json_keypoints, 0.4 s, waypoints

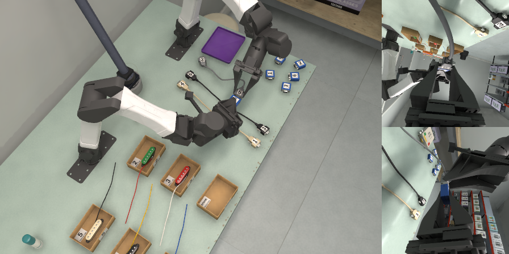R 403 51 958, 29 92 -25, 6 25 97, 15. L 408 96 957, 3 -82 -57, 99 9 -8, 30. Camera 644 -543 1961, -27 39 -88, 85 53 -2
{"right": {"points": [368.6, -60.0, 988.7, 402.3, 46.4, 941.1, 404.3, 55.2, 975.2]}, "left": {"points": [404.1, 194.7, 1024.5, 433.0, 98.2, 954.7, 383.3, 93.6, 958.4]}}

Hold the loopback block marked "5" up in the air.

{"right": {"points": [380.9, -63.6, 995.4, 402.2, 47.2, 952.9, 403.3, 53.5, 977.3]}, "left": {"points": [409.8, 195.4, 1032.6, 426.0, 97.3, 962.5, 386.1, 97.5, 964.3]}}
